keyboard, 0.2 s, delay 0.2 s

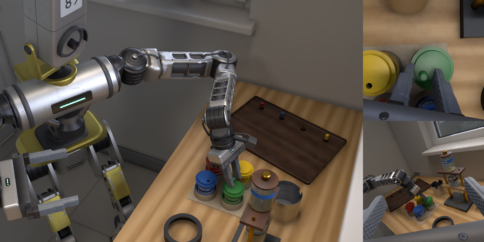R -232 635 573, 93 7 37, 35 14 -92, 110. L 152 935 835, 27 94 -23, -65 0 -76, 26. Base. Camera 1025, 0 65 76, 100 0 0

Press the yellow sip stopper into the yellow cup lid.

L> r6
